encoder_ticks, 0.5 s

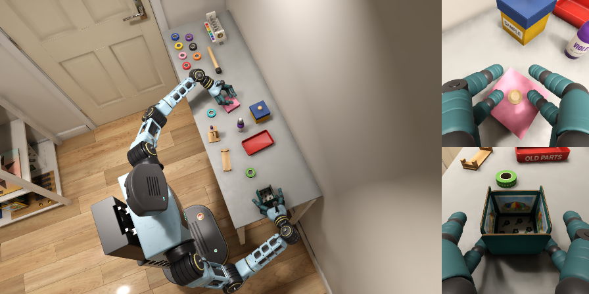R joints 18 20 -10 91 -100 85 -160, 489 -88 38, 6 86 -50, 100 -7 1, 112, tips 19 -66 131, 19 65 131, -19 43 131, -19 -41 132. L joints 25 53 -2 63 -86 75 -159, 565 461 65, 55 -54 -64, -70 -71 0, 29, tips 19 23 131, 19 -22 131, -19 -23 131, -19 24 131. Torso joints 706. Base. Camera 245 -352 1492, 10 38 -92, 90 -43 -8
2252,2270,1929,3084,905,3020,227,112,19,-66,131,19,65,131,-19,43,131,-19,-41,132,2328,2654,2023,2765,1075,2899,237,29,19,23,131,19,-22,131,-19,-23,131,-19,24,131,706,0,0,2048

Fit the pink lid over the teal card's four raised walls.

2252,2271,1930,3084,905,3020,227,112,19,-66,131,19,66,131,-19,38,131,-19,-37,132,2325,2643,2020,2750,1071,2890,221,10,19,14,131,19,-11,131,-19,-16,131,-19,15,131,706,0,0,2048
